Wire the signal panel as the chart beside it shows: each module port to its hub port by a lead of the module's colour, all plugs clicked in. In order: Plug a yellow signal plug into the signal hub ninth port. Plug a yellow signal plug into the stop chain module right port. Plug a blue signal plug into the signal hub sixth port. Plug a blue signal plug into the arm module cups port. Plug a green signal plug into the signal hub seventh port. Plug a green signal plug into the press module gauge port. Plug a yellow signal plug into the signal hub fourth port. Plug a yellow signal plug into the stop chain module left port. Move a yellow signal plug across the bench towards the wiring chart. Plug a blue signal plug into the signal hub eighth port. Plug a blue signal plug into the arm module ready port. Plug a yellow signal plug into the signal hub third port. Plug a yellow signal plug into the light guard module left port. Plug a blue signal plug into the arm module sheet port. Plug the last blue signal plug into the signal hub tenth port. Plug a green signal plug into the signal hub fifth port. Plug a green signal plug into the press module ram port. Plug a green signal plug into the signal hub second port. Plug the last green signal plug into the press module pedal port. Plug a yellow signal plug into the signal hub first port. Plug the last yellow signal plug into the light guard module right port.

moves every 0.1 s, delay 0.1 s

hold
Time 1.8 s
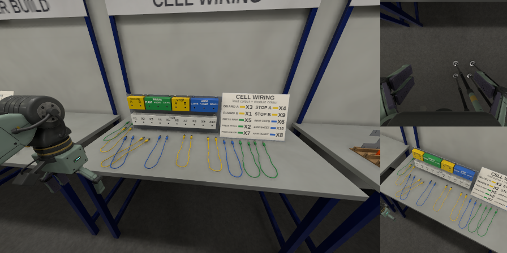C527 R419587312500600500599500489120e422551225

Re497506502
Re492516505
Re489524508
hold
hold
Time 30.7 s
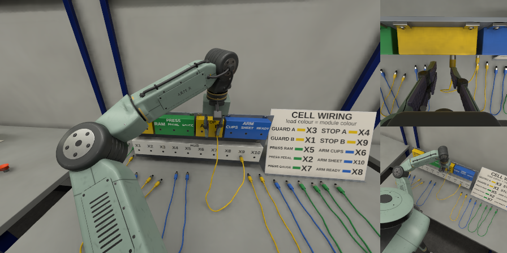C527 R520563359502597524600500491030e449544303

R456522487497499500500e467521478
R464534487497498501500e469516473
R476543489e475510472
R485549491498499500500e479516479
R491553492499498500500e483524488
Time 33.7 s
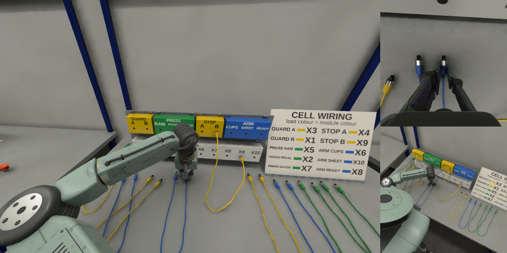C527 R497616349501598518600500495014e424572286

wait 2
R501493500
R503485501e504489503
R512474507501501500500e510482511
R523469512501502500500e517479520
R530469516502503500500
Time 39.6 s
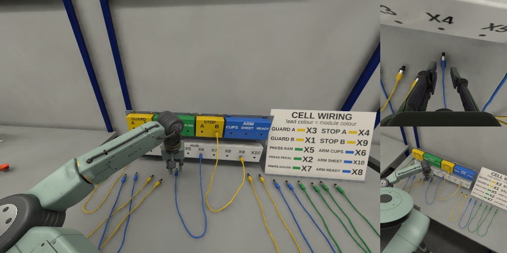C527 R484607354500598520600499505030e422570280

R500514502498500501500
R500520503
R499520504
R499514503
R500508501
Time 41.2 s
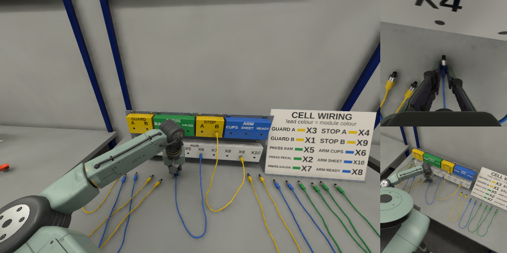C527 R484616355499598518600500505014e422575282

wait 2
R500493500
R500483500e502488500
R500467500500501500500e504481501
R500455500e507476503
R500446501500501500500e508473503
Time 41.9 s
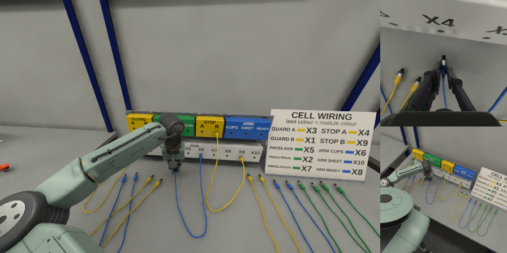C527 R484607355499598518600500504014e422570282

R500445500e510471504
R501445500500501500500e511472504
R501445501500502500500e513472505
R506447501e516472507
R514450500500502501500e519471510
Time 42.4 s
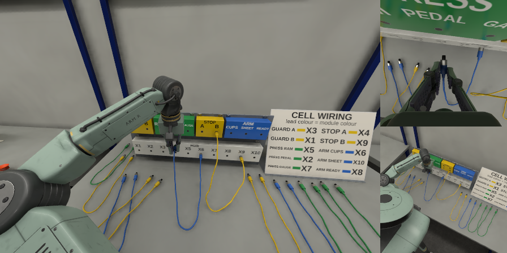C527 R484578355500598518600500502014e427556284

R529461500500502501500e522473514
R544474500501503500500e525477519
R552487500501503500500e526482521
R554492500501503500500e528485523
R556495499500503500500e530486523
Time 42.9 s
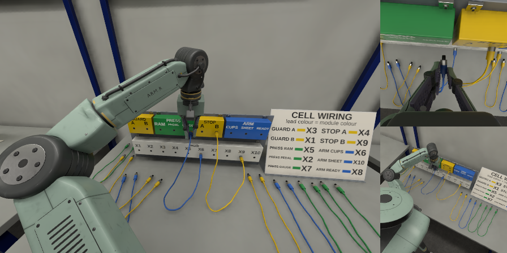C527 R504562355500598519600501497014e439543292

R556496499500503499500e532486522
R556497499501503499500e533489522
R554499499501503499500e534501529
R548506499e530507528
R541514499500502499500e525506522
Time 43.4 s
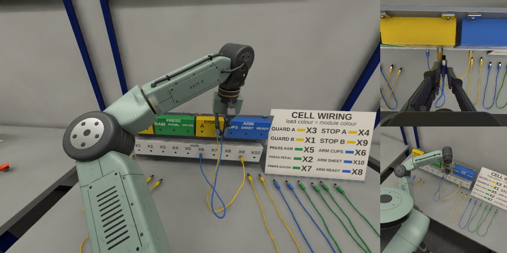C527 R532561355501598519600501492014e456538305

R528516499
R516513499
R507508499
R502503500500500500500
hold
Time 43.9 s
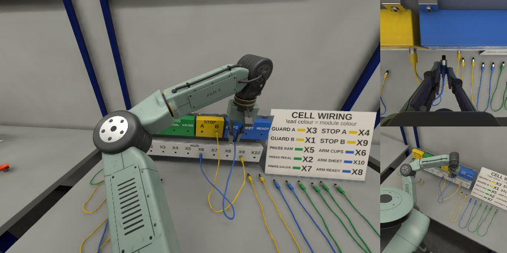C527 R543567354502598519600500491014e464540311

hold
hold
hold
R500499501
R500499503
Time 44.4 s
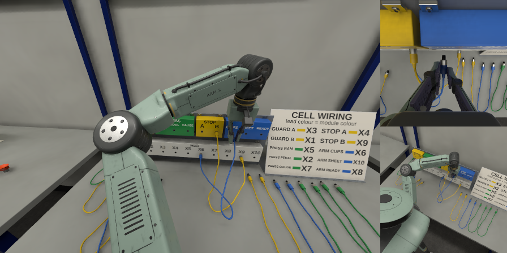C527 R543567355501598519600500491014e464540312

R500499505500499500500
R500500506
R500500506
R500500506
R501500506
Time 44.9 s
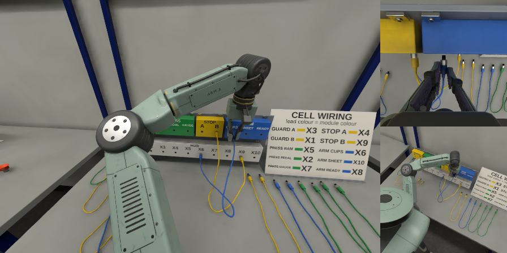C527 R543567357501598519600500492014e465540312

R501500506501500500500
R500500506
R500500507
R501500508
R501500509
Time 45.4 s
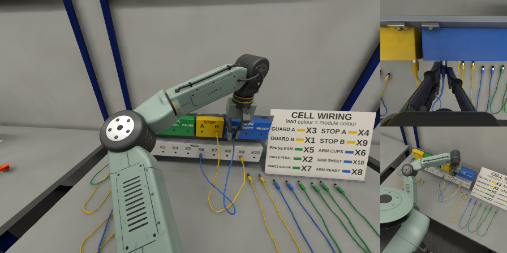C527 R543567359501598519600501491014e466541313

R501500510
hold
hold
R500501505502500499500
hold
hold
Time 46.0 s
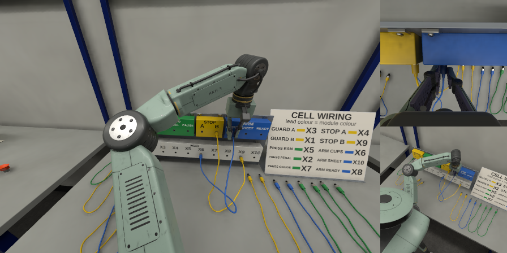C527 R543567361501598519600501491014e467541314

R500500502
R500500501501500500516
hold
hold
hold
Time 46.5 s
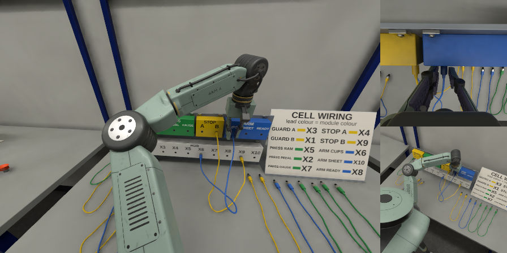C527 R543567361501598519600500492025e467541314

hold
hold
R500497499
R502491497e502493496
R511489494e508491498
R527494488500501500500e519497507
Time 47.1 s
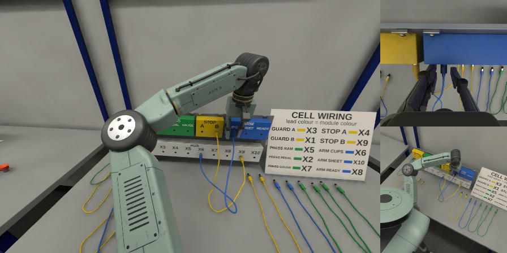C527 R544565360501598520600500491030e467540313

R541502485e529507517
R548509485500502500500e533507517
R549513485e534503513
R548515485500502499500e534500510
R549515484e536500508
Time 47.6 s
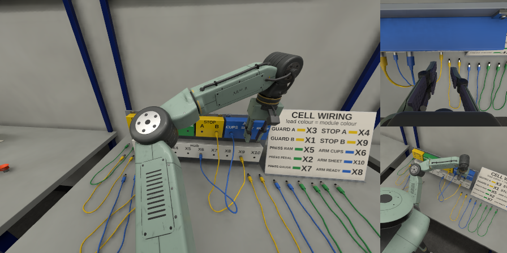C527 R563567353502598520599500489030e481540319

R549515485500502499500e538501507
R550515484e542508509
R549514485e544515511
R548515485500502500500
R549515485
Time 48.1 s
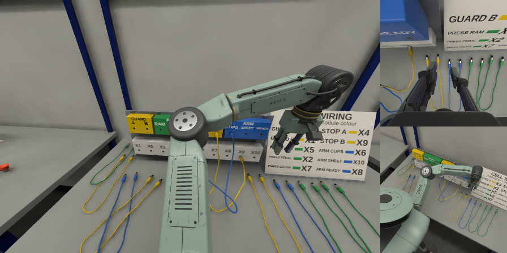C527 R589574345503598519599500487030e503543324

R549516485500502499500
R547519486500502499500
R539527489501502499500e531510498
R531539491501502499500e521514501
R519545495e509519505
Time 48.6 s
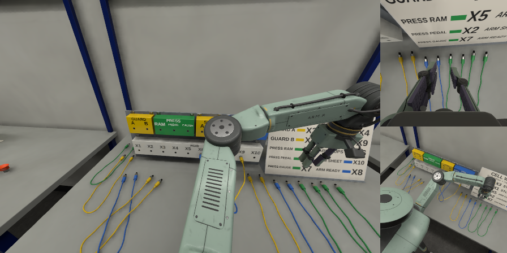C527 R613584338503598519599500483030e524549324

R508547498500501499500e501522509
R502539500500501499500e496518508
R499526501
R499516501
hold
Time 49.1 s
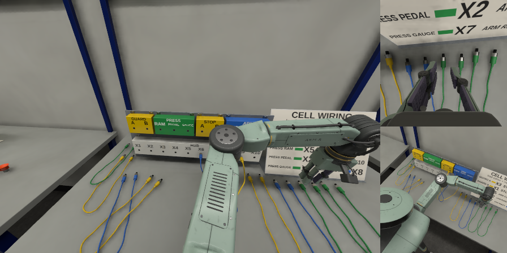C527 R618604337504598520598500482030e526557327

hold
hold
R500508500499501501500
R500516500
R501522500498500501500
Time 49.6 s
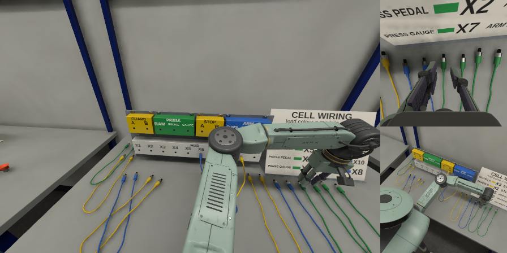C527 R618608337504598519598500481030e526558327

R501520501
R500515502
R500509502
hold
R500502500e499498500
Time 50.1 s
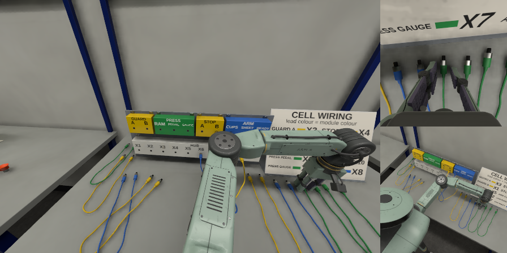C527 R618616338503598517598500481030e526563329

R500501500500500500470e499495499
Re499499500
hold
hold
hold
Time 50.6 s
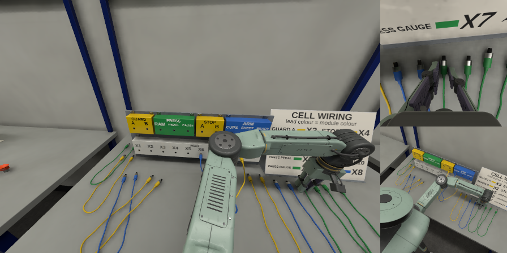C527 R618616338503598517598500481016e526563329

hold
hold
hold
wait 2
R499492500
R497483499500500498500
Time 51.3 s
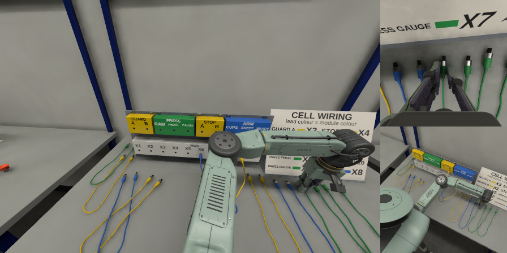C527 R618616338503598517598500481014e526563329

R490469498499500495500
R482459497498499491500e467484502
R476452496498499488500e456483502
R473452495498499486500e452488502
R471453495497499486500e451493501
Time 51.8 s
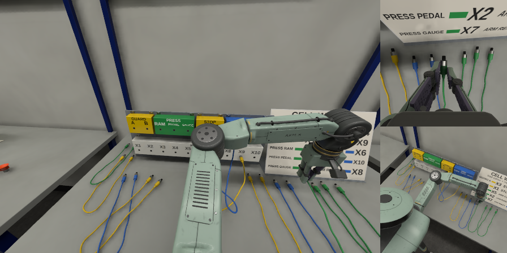C527 R611597336517597516597486482014e514557329

R468454496497499487500e451496499
R465457498497499488500e452499497
R461461500498499490500e453501495
R456466504499499493500e455502493
R453472506499499496500e459502491
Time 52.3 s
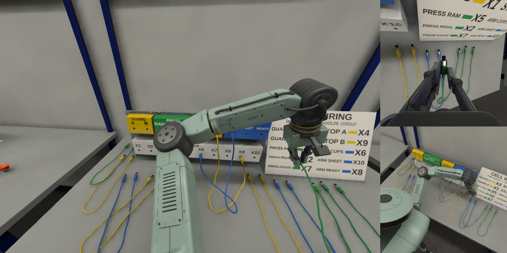C527 R592575335538592514592464485014e489555328

R450478509499499499500e461503490
R448484512500499502500e465502489
R448488514501499504500e467502488
R447490515501498505500e470501487
R446491515500498506500e471501486
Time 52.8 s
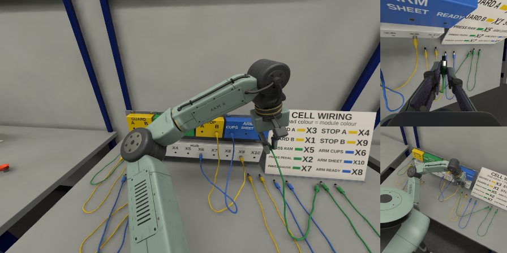C527 R566565340537591515592465486014e468556322

R446492515500499506500e472499484
R446492516501499506500e468490476
R446492516501499506500e470489475
R445493516501499506500e471494476
R446497516500499504500e471494473
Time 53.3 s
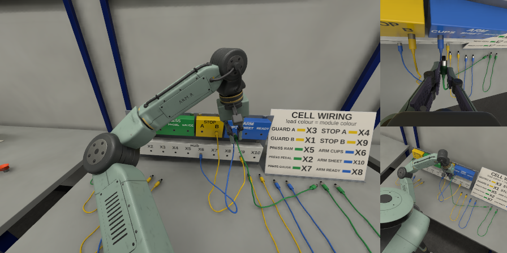C527 R538561348528594517596474488014e452554312

R448504518500498501500e471502475
R451512520500498498500e469509474
R464529520500498492500e469523478
R479542518499499488500e471539484
R496548512499499486500e478549492
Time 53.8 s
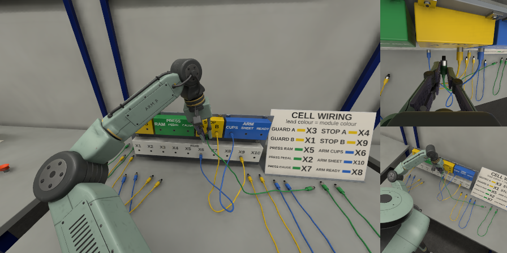C527 R515568357533593518594469491014e437558300

R507547506499499488500e485549496
R514541500500499491500e491541498
R516536496500500494500e496537501
R518531493500500496500e499531502
R519528492499500497500
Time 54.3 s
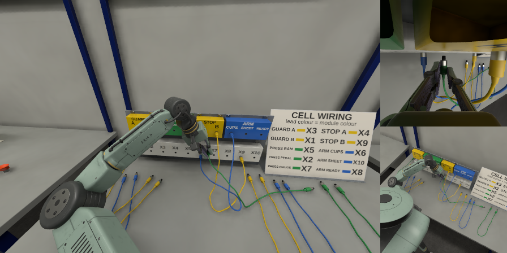C527 R520590358548586518588453492014e430581297

R516522493
R511515495500500498500
R506508497
hold
hold
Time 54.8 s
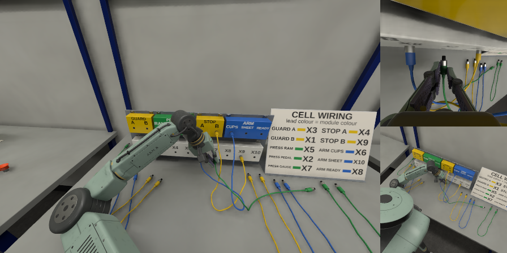C527 R526598356551584517586450492014e430589298

hold
hold
R500500502
R500500504
R500501505499499501500
R500501506
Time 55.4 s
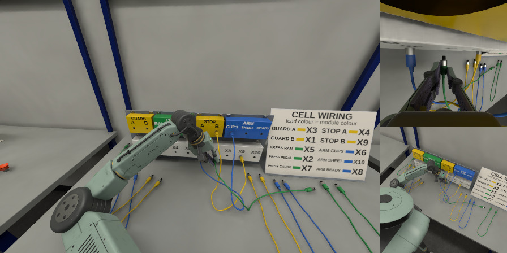C527 R526598357551584517586450492014e431589298

R500500506500500500500
R500500506
R501500506
R501500506
R501500506
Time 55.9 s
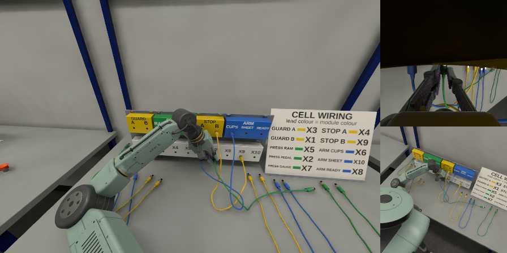C527 R526598360551585517586450492014e432589300

R500500507
R500500508
R500500509
R501500509
hold
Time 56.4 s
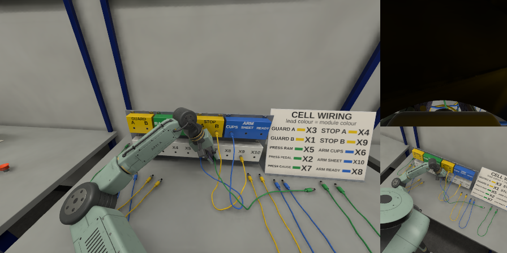C527 R526598362550585516586450492014e433588302

hold
hold
hold
hold
hold
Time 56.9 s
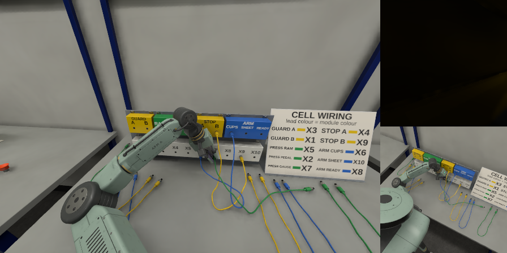C527 R526598362550585516586450492014e434588302

hold
hold
hold
hold
hold
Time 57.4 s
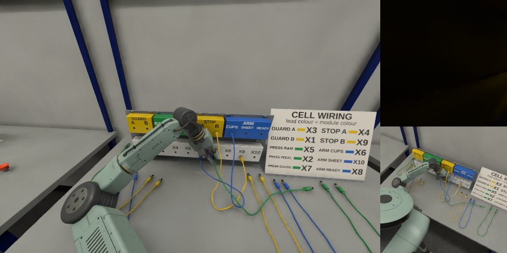C527 R526598362550585516586450492014e434588302

hold
hold
hold
hold
R500500503
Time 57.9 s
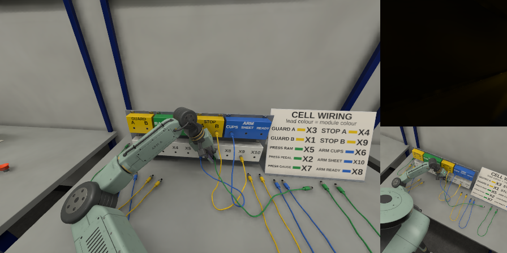C527 R526598362550585516586450492014e434588302

R500501501501499500516
hold
hold
hold
hold
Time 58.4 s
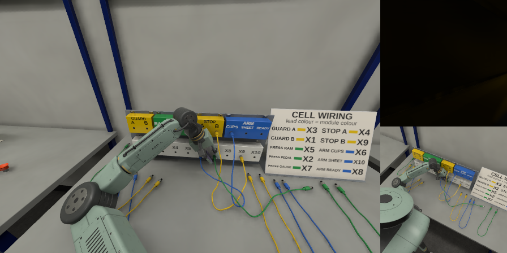C527 R526598362550585517587450493029e433588302

hold
R499498499
R496493498e496493496
R491487497
R485479495501500502500
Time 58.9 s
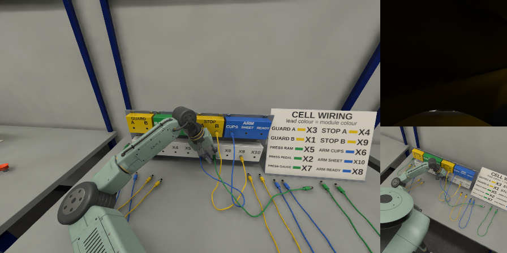C527 R525597362550585517586450493030e433587301

R481474493501500503500
R482470490500500504500
R485469488500501505500
R488466484500501506500e499470494
R489462481500501506500e499469493
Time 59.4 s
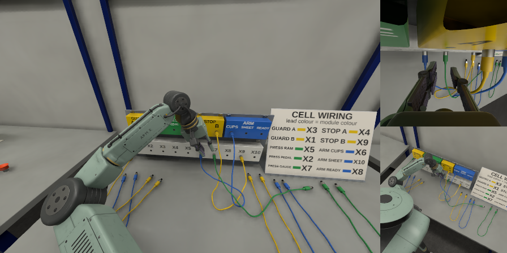C527 R517582357545588517589456492030e431579298

R491457477501502506500e502465493
R495455475501504506500e505466495
R507459474501508507500e512466502
R522469474500513507500e519470511
R536486479500516505500e523480519
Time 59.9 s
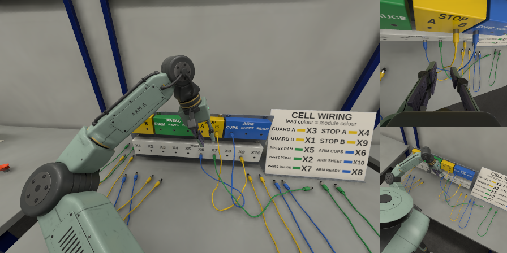C527 R516562345536592516593467483030e433562296

R543499485500518503500e525490524
R547509490500519502500e527497527
R549515493500519501500e529501528
R550517493500518501500
R550517494500518500500
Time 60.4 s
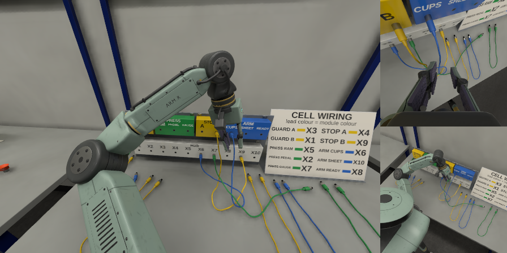C527 R539564338534594505584472454030e446556308

R551517494500519500500
R550518494500518500500e538504525
R550517494501518500500e540502522
R551517494501518500500e543503521
R550517495501518501500e545505519
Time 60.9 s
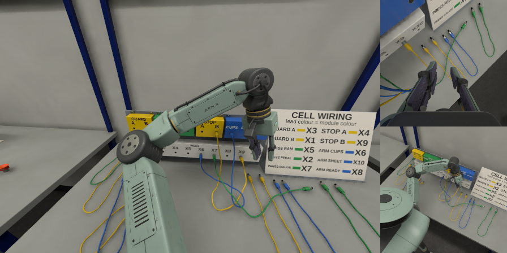C527 R566572335533594494565473429030e466558322

R551518495501518501500e547505517
R551521496502517501500e548506514
R549523498503516501500e547506511
R548527500505516502500e547507508
R546529502507514502500e545506505
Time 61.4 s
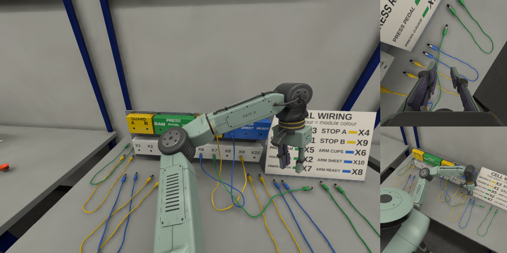C527 R592583333526596487541477412030e491561330

R544533505509512502500e542508503
R540535508511511502500e538506501
R537536510512510503500e534506499
R530533510511507502500e527505498
R521524508509504501500
